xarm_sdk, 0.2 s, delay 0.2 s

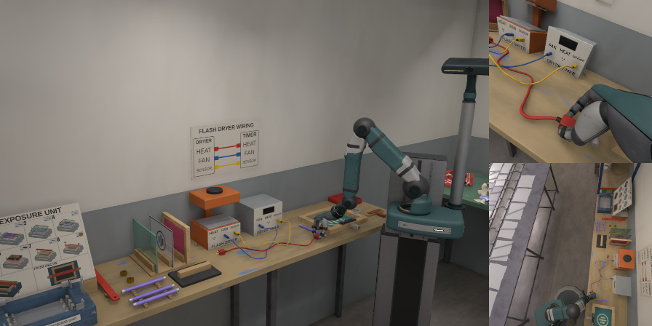R 49 -425 34, 30 -18 -94, -51 -86 0, 8, tips 15 30 124, 16 62 125, 6 44 64. Base. Camera 2065 -20 936, -90 -35 -26, -37 93 1
arm.set_servo_cartesian([48.6, -424.8, 33.8, 180.0, -20.4, -30.4])
arm.set_gripper_position(69)
arm.move_thumb(15.5, 30.3, 123.9)
arm.move_index(15.8, 62.2, 124.7)
arm.move_middle(6.4, 44.0, 63.6)
base.move(0.0, 0.0, 0.0)

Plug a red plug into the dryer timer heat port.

arm.set_servo_cartesian([51.4, -424.1, 21.1, 180.1, -20.4, -30.4])
arm.set_gripper_position(0)
arm.move_thumb(16.3, 41.2, 121.0)
arm.move_index(17.3, 51.2, 121.4)
